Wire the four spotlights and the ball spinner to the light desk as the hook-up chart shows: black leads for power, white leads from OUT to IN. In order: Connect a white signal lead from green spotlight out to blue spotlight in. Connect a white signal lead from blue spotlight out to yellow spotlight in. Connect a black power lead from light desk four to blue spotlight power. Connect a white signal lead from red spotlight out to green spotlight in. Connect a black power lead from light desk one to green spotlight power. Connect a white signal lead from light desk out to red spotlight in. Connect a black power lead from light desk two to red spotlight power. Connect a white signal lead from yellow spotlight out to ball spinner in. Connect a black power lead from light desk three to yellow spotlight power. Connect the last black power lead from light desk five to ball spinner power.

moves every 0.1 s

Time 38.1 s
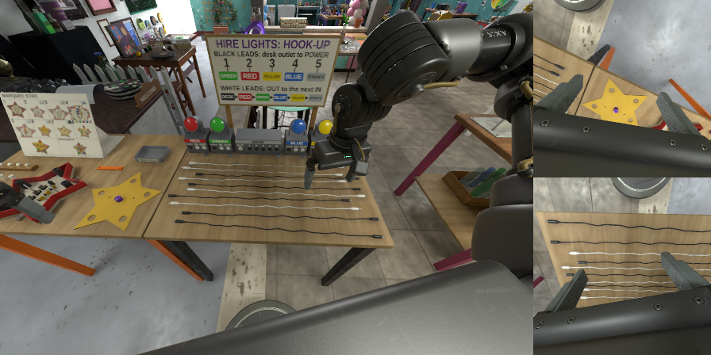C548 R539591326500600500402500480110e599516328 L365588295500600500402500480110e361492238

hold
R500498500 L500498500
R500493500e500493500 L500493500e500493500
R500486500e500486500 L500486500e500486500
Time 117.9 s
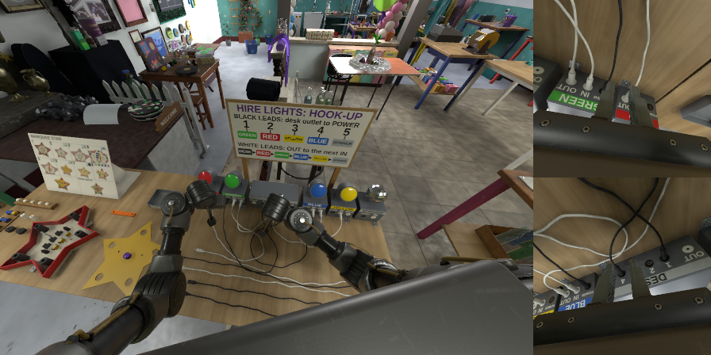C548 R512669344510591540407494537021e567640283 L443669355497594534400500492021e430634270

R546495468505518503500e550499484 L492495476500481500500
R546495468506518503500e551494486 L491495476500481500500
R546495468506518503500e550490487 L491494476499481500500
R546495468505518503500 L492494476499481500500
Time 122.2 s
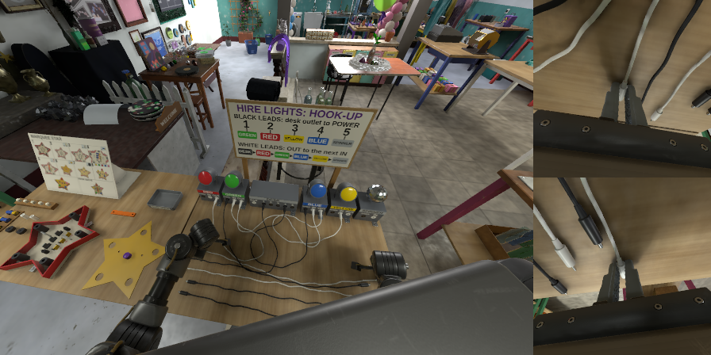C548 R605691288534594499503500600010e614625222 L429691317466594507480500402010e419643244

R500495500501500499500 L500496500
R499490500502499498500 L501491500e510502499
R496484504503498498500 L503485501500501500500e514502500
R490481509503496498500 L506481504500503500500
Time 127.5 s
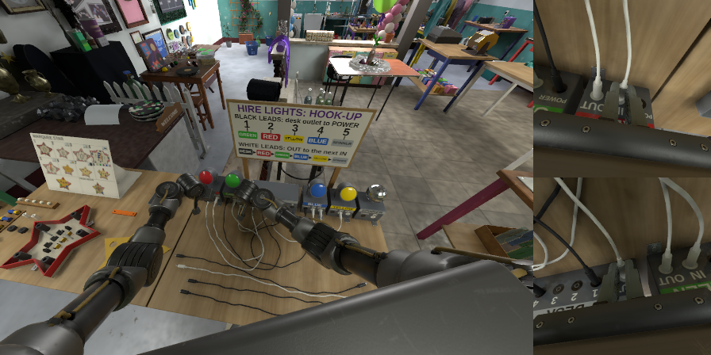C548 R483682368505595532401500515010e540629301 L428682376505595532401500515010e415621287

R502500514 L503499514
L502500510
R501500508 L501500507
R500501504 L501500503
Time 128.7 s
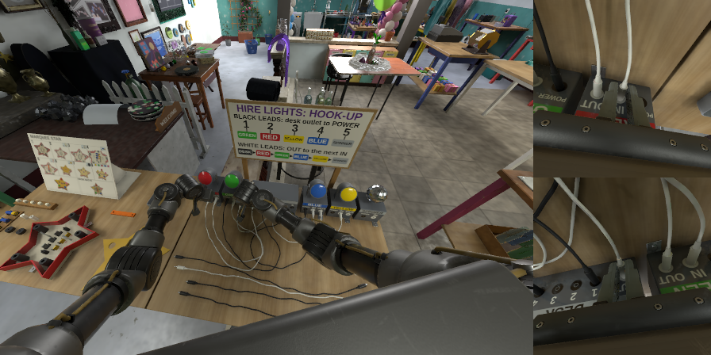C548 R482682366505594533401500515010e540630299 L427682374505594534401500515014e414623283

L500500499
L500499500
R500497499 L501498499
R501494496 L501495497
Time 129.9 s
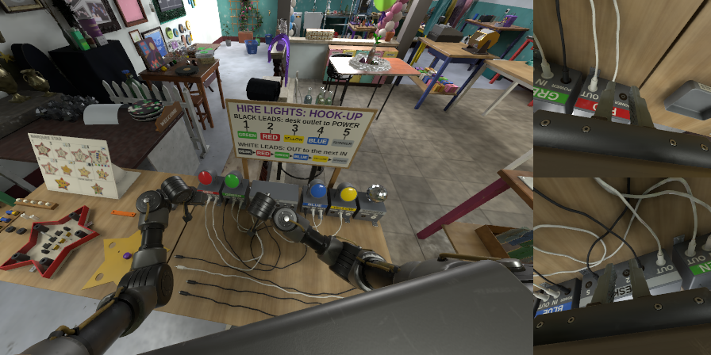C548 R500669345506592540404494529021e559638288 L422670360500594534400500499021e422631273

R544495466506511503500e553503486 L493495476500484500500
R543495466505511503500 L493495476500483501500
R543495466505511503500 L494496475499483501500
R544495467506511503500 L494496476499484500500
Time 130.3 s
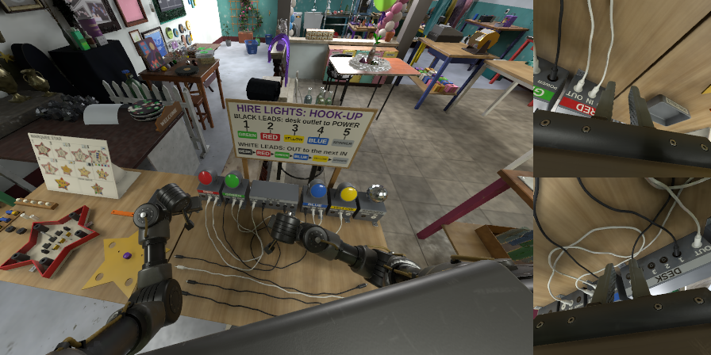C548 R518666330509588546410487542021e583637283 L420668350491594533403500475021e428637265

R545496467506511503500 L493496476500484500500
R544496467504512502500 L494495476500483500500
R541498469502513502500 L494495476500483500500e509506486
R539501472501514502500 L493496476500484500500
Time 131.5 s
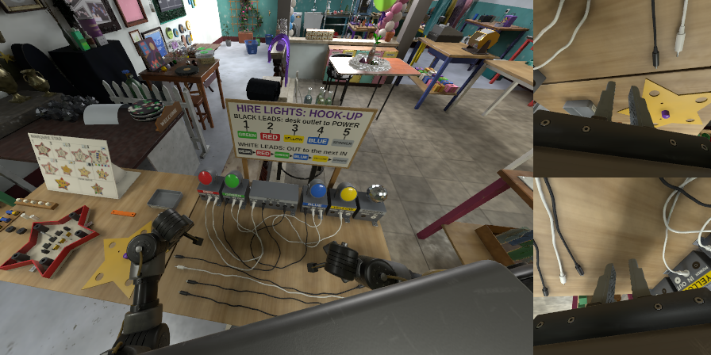C548 R565672299532591525462488592021e620623264 L413671323470593523446504416021e425644243

R531508481495518501500 L496511483502484499500
R530508481496518501500 L496511483502484500500
R531508480496518501500 L496510483502484500500
R531508481495518501500 L496510483502484500500e493501488
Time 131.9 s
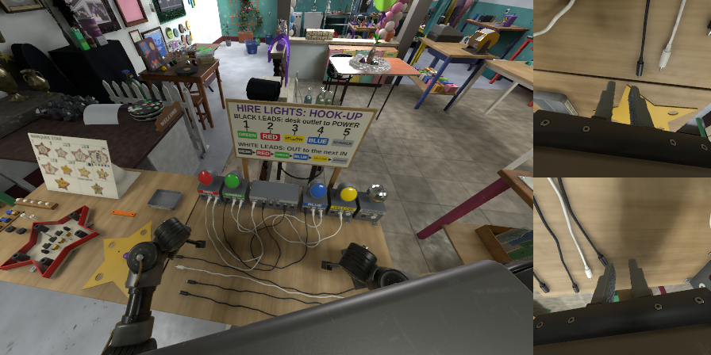C548 R578676291535593509489495599021e627619254 L411676316466592518468507406021e419644236

R529508482495518501500 L497509484502485500500e495501489
R526507483496516500500e507493483 L498508487502487499500e494500490
R520505488497512500500e505494488 L498506490501490499500e495499493
R513503493498508500500 L498504493501494500500e497500496
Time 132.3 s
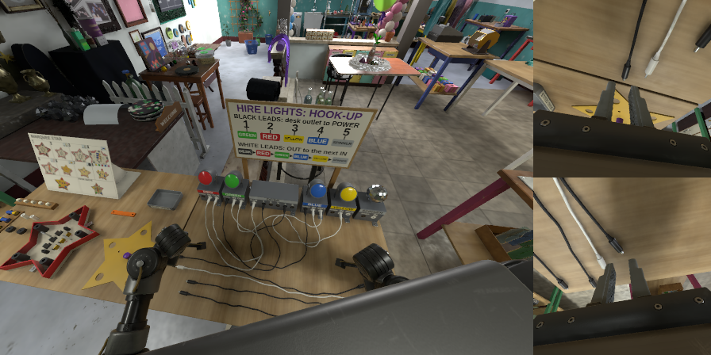C548 R588678285534594496510500599021e629616245 L410679310463592514485509402021e416645232

R505502496 L499502497500497500500e499500498
L500501499500499500500e499500500
hold
hold
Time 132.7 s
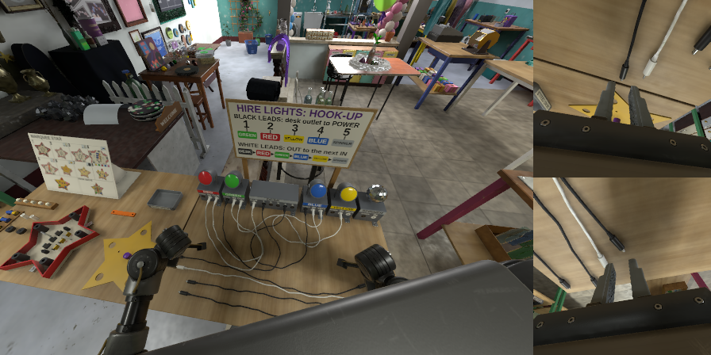C548 R589679284534594495512501599021e630616244 L410679310463592514487510401021e416645232

R499502500500496500500 L500503501499500499500
R498505500500492500500 L499507501497500499500
R496508499500488500500 L499512502495500498500
R495510499501484500500 L500515502494500498500
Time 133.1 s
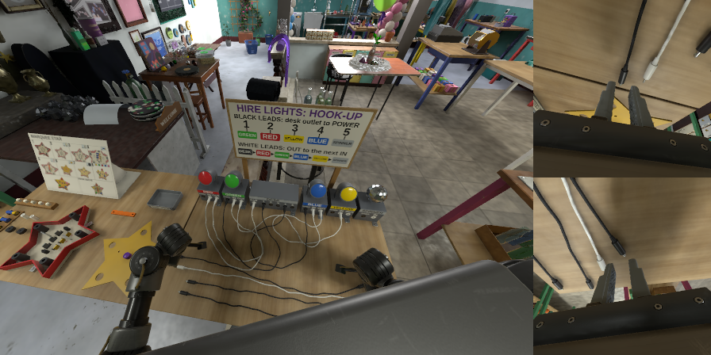C548 R588681284535594500498501600021e630615244 L409683310465593509487505401021e417644233

R494511499501483500500 L500515502494500498500
R494512498500483500500 L499513501496500499500
R496512499500487501500 L499510500
R497512499500492501500 L500509500
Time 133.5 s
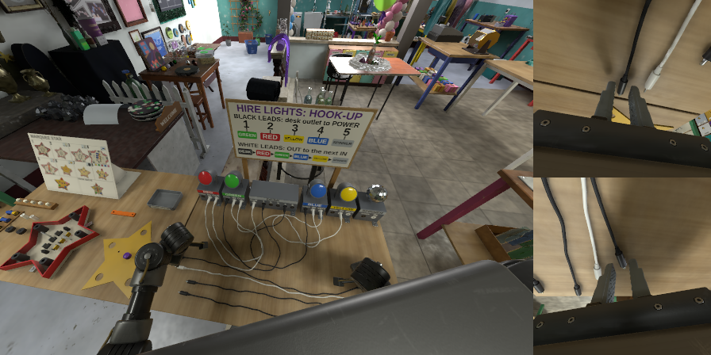C548 R586686283533594508477500597021e631614245 L409688311466594504487500401021e416644236

R498511499 L500507500
R500510500 L500506500
R500507500 L500504500
R500505500 L500502500
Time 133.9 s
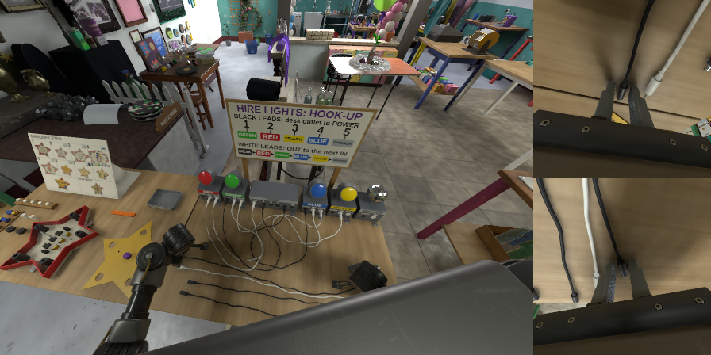C548 R586690283533594508475500597021e630616243 L409691311466594504487500401021e414644236

hold
hold
hold
R500500500500500500479 L500500500500500500479
hold
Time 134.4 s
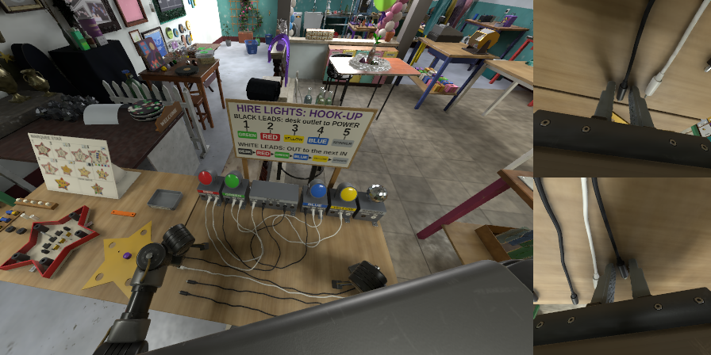C548 R586691283533594509475500597017e630616243 L409691311466594504487500401020e414644236

hold
hold
hold
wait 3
R499496500 L500496500
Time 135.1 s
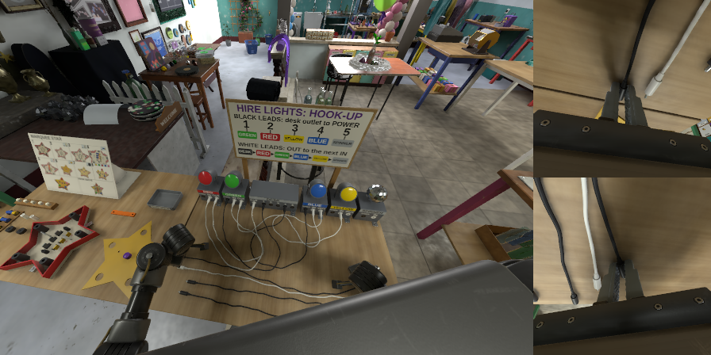C548 R586691283533594508475500597010e630616243 L409690311466594504487500401010e414644236

R499492500501500499500 L501490500
R497486503502499499500 L503484503500502500500
R495481507502497499500 L505479509500505500500
R488480516502494499500 L509478519500510500500
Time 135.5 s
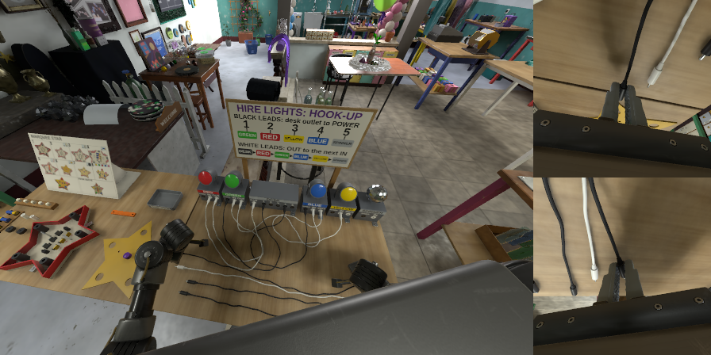C548 R584684286534593512472498596010e633613249 L411683314467594507482500402010e418644237

R482481526502492499500 L512481527500514500500
R477483534502489500500 L513483532500517500500
R474484539502487500500 L515485534500519500500e512494529
R474485541502486499500 L515485535500519500500e511493529
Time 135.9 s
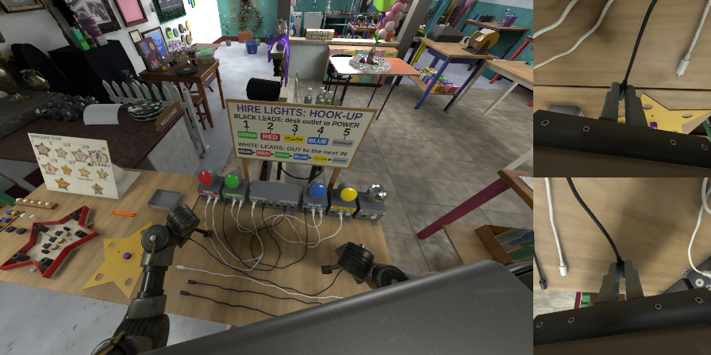C548 R574677301532592521456495590010e628618257 L417676327469594515457500410010e423643248

R474485541502486499500 L516484535500519500500
R474485541502487500500 L516484534500519500500
R473485541503486500500 L516484534500519500500
R473485541503486500500 L515485534501519499500
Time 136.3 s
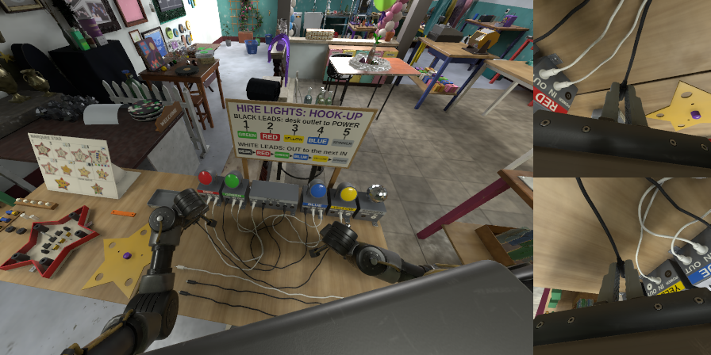C548 R563670319528591530438493578010e618625267 L424669342475594523433500426010e427639260

R472485540502486499500e475511526 L514485533501520499500
R469487537502486499500 L508489528500519500500
R466489533501486500500 L502492523500519500500
R461493526500485500500 L495496517501519500500
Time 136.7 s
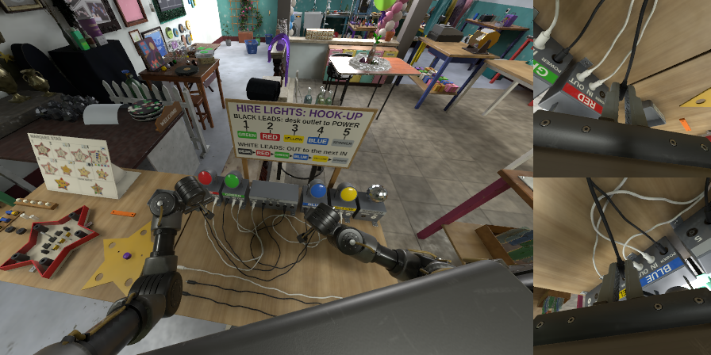C548 R549665334521591537423492563010e605630277 L427665354483594529414500448010e428634269

R456496521500484499500 L490498512501519500500
R452499518499484499500 L487500510500519500500
R451500517498484500500 L487500510500519500500
R451500517499484500500 L488500511500519500500
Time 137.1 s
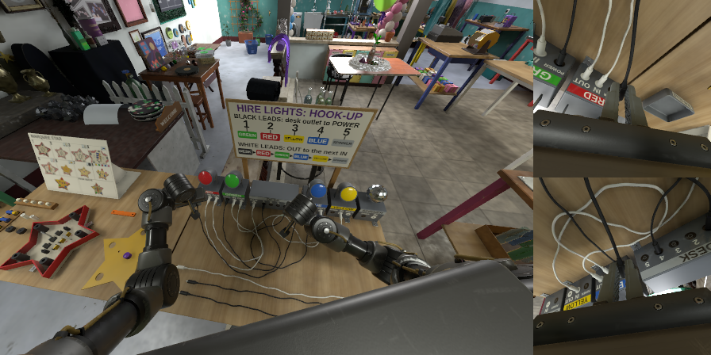C548 R529665342513591539410495543010e589635284 L422665359492594533403500475010e426632273

R452500517499484499500 L488500510500519500500
R453501517499484499500 L488499510500519500500
R455502516498484500500 L489500510500518500500e493493509
R462508515498487500500 L490504510500517500500e488493507
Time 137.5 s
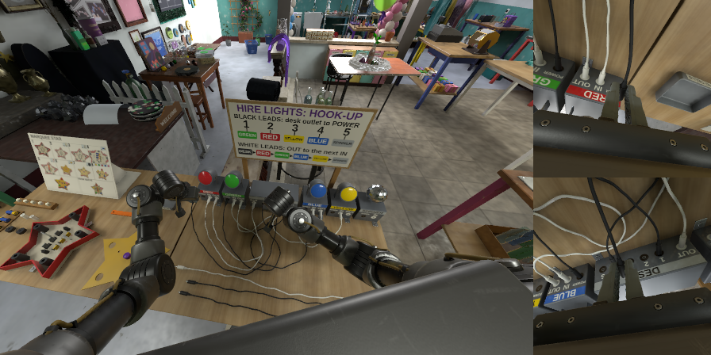C548 R509666350505592539402497521010e570637288 L417665363501594534400501503010e423628278

R472516513498491499500 L494510510500514500500e480493505
R483525512498495499500 L498520510501509500500
R491530512497498499500 L504530510500505500500
R497529511497500499500 L506532510
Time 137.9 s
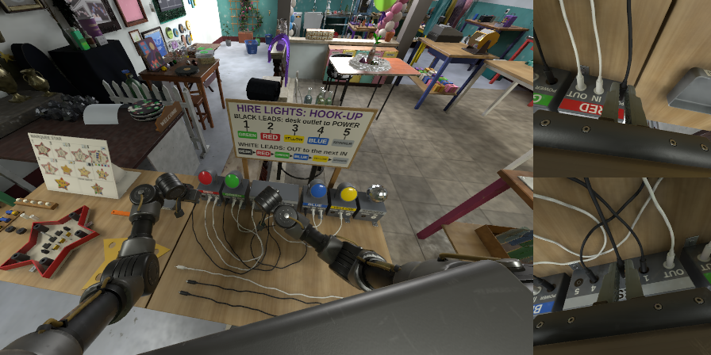C548 R502677355505594535401500514010e560638288 L417675368505594533401500515010e413626279

R500523509 L505527510
R501515507 L504518508
R502508505500500500500 L502510505
hold
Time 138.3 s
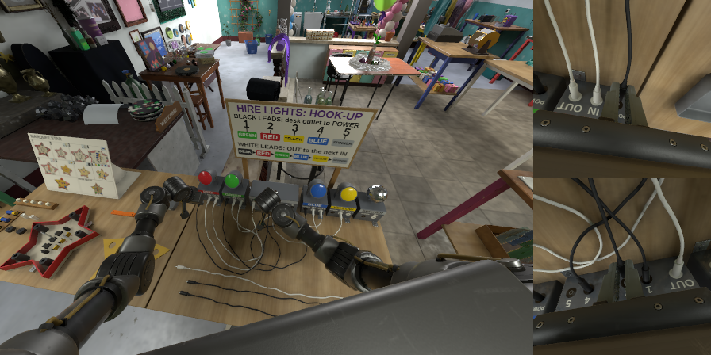C548 R502682358505594534401500515010e557638288 L418682371505594533401500515010e410624280

L501500501501500500500
hold
L500500500
R501500501
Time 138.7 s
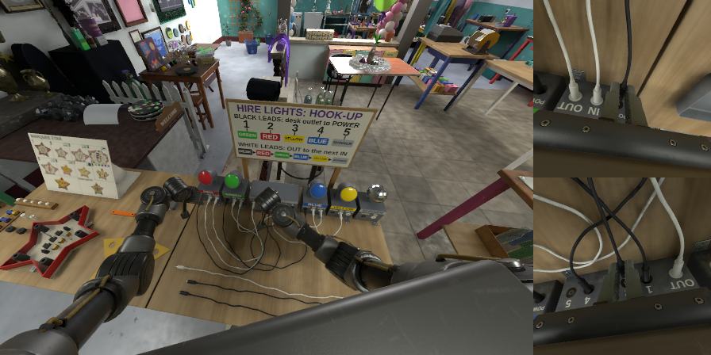C548 R502682358505594534401500515010e557638288 L418682371505594534401500515010e410624280

R502500503 L500500502499500500500
R502499505499501500500 L501500504
R502499507 L501500506
R501500508 L501500507
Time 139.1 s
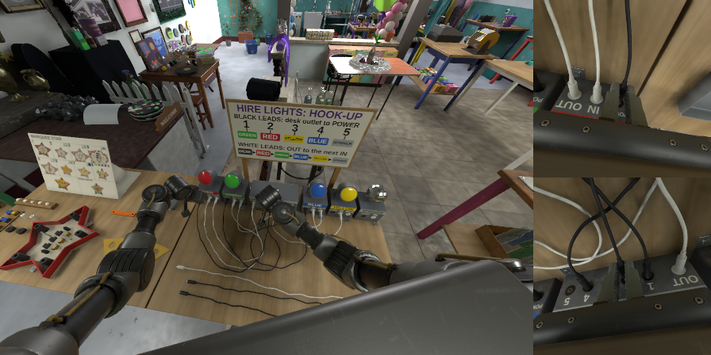C548 R503682361506594533401500516010e556638288 L418682373505594533401500515010e410623281

R501500507 L501500507
R501500506 L501499506
hold
R501500504
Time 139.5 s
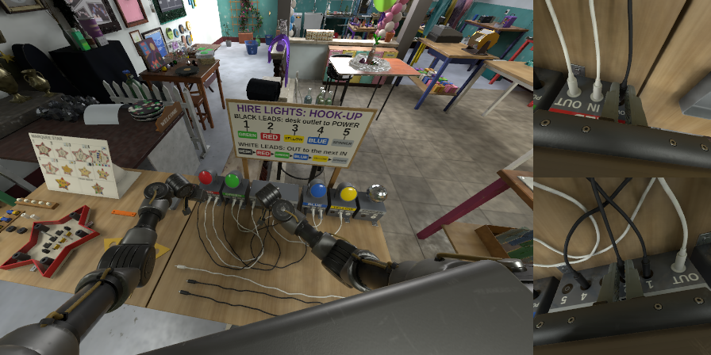C548 R503682362506594533401500515010e554637290 L419682375505594533401500515010e411621284

hold
hold
R502500507 L501500506
R502500510 L502500510
R503500514 L502500513
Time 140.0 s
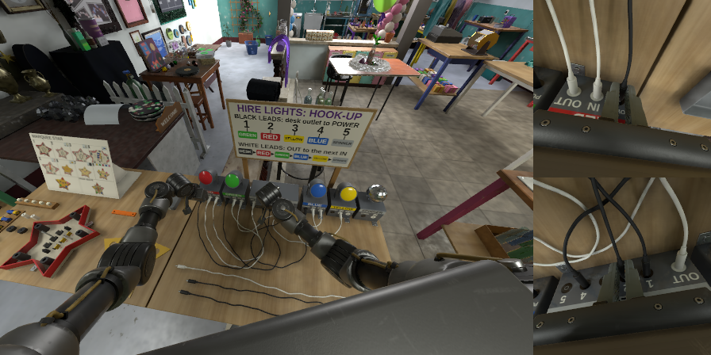C548 R503682363505595532401501515010e554637291 L419682376505594532401500515010e411620286

R503500516 L502500515
R503500516 L502500515
R502500511 L501500511
R501500508 L501500507
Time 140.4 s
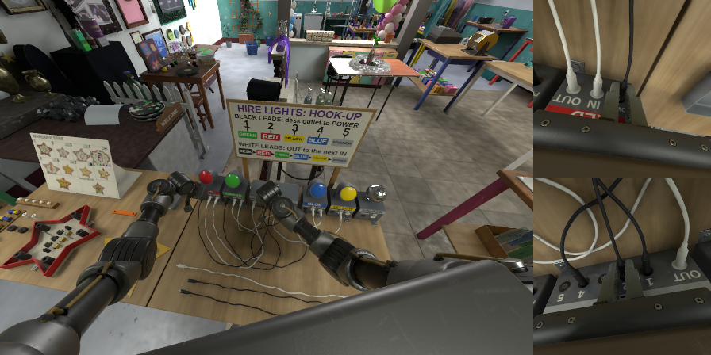C548 R503682365506595531401501515010e552637292 L419682378505595532401500515010e412618289

R501500504 L500500503
R501500501 L500500500
R501500498 L500500498
L500500498
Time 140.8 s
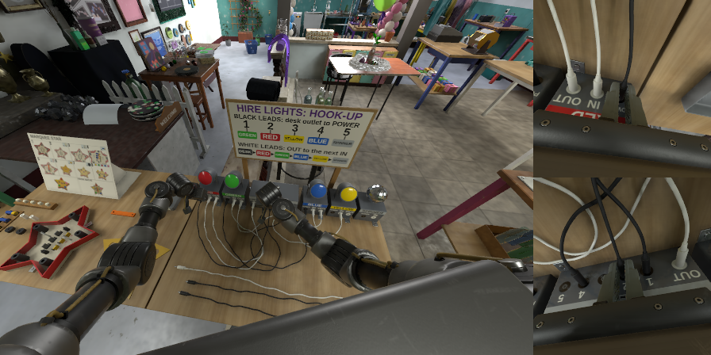C548 R503682363505594533401500515010e554637289 L419682376505594533401500515010e411620284

R500500498 L499500498
hold
hold
R500500499500500500511 L499500498499500500511
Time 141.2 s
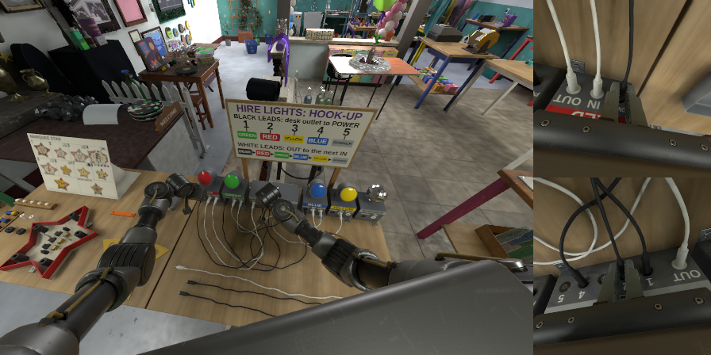C548 R503682363505594534401500515010e554637289 L419682376505594534401500515010e411620284

R500500500 L500500499
hold
R500499499
L499497498
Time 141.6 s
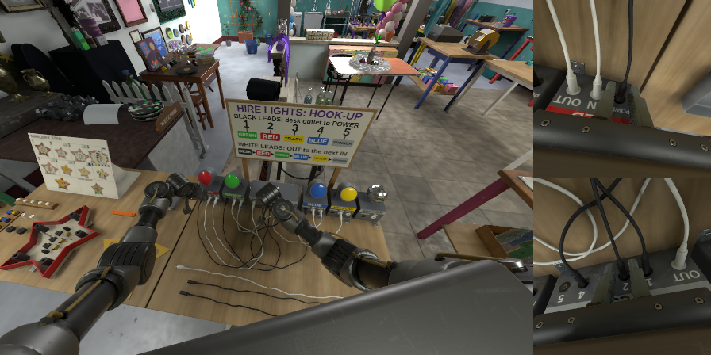C548 R503682363505594534401500515021e554637290 L419682376505594533401500515021e411620285

R501498498 L500493497
R501496497 L499488493
R501494496 L497483489
R501491495 L496480483501498500500
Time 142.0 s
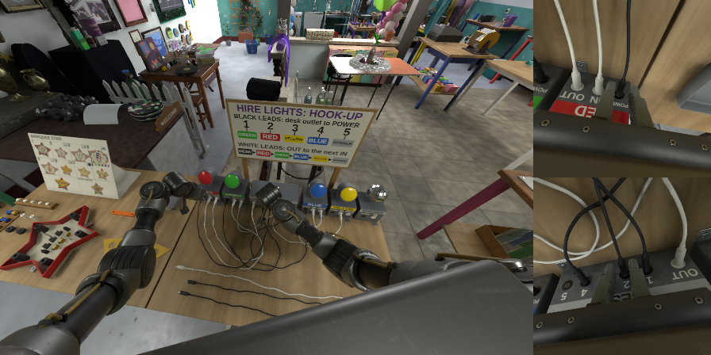C548 R503681362505594534401500515021e555637289 L418677373505594533401500515021e411622282

R500489493 L496479478501496499500
R501487490 L500483472502491499500
R502486489 L505487469503487499500
R505486486501501501500 L509490467504484499500
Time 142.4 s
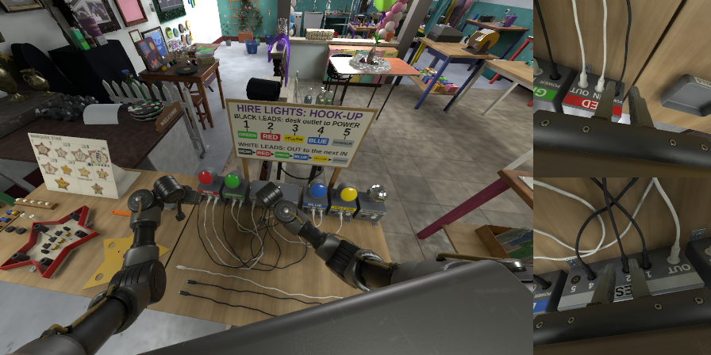C548 R503675358505594534401500515021e558638289 L418670361502593537400501503021e419631273

R507485484502502501500 L510491466505483498500
R509486483503504502500 L510492465505482498500
R511486482505505502500 L510492464504482498500
R514487481506505503500 L510492465504483498500
